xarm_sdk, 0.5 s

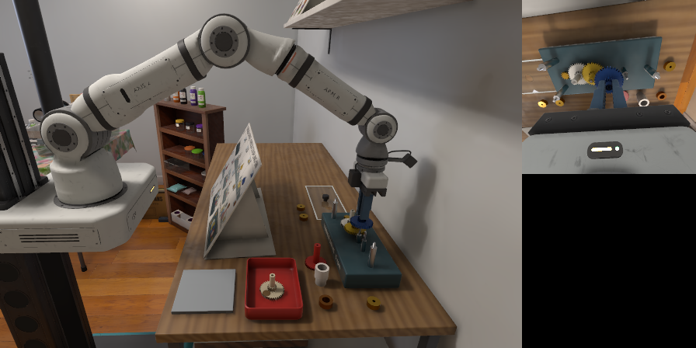R 742 -43 935, 0 0 -100, -2 -100 0, 11. Base. Camera 459 -706 1324, 4 92 -39, 100 -4 1
arm.set_servo_cartesian([742.4, -43.3, 934.8, -180.0, 0.3, -1.2])
arm.set_gripper_position(86)
base.move(0.0, 0.0, 0.0)

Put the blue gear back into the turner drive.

arm.set_servo_cartesian([742.7, -43.3, 931.2, -179.9, 0.2, -1.2])
arm.set_gripper_position(1)
